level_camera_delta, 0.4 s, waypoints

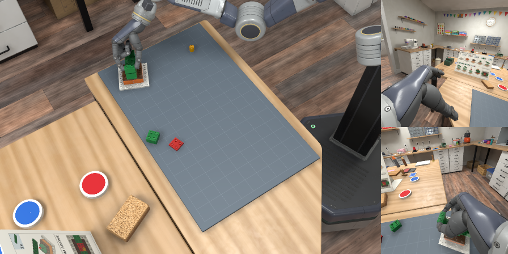R -227 1019 845, 9 74 -67, -99 1 -13, 16, tips 16 25 124, 15 66 125, 7 45 63, -10 42 56, -22 42 51. L 406 839 480, -76 64 -4, 21 30 93, 96, tips 15 12 123, 21 -106 124, 4 -106 125, -13 -107 122, -28 -104 102. Base. Camera 1125, -3 85 52, 100 4 0

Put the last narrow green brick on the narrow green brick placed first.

R501507500500500500485t500512497i502488497m500500500r500500500l500500500 L500500500 B500500500
